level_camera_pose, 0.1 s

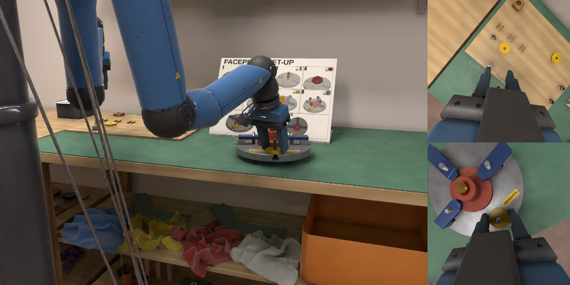R 164 285 1022, 23 93 29, 78 1 -63, 47. L -414 158 1401, -8 89 44, 98 0 19, 35. Base. Camera 337, 0 26 97, 100 1 0
R541571505523593529578501437047 L397540600492589544598500519035 B500500500

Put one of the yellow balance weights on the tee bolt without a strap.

R541571505523593529578501437062
